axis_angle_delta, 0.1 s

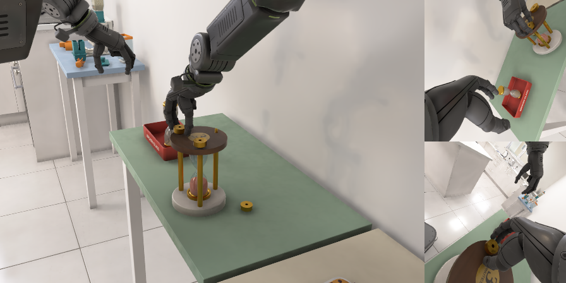R 423 -52 173, 0 -1 -100, 13 99 -1, 34, tips 12 16 104, 20 63 105, 5 62 105, -8 34 52, -18 33 48. L 437 209 244, 20 24 -95, -77 64 0, 50, tips 13 -7 105, 20 -71 106, 5 -70 105, -8 -34 56, -18 -32 50. Base. Camera -127 -685 533, 65 63 -42, 70 -71 1

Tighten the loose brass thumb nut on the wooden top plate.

right position: -0.1 0.1 0.2; rotation: 0.02 0.01 1.00 22.8; gripper: 3.5; thumb: 0.0 0.0 0.0; index: 0.0 0.0 0.0; middle: 0.0 0.0 0.0; ring: 0.0 -0.1 0.1; little: 0.1 -0.1 0.2
left position: 0.0 0.0 0.0; gripper: 5.1; thumb: 0.0 0.0 0.0; index: 0.0 0.1 0.0; middle: 0.0 0.1 0.0; ring: 0.0 0.0 0.0; little: 0.0 0.0 0.0
base: 0.0 0.0 0.0
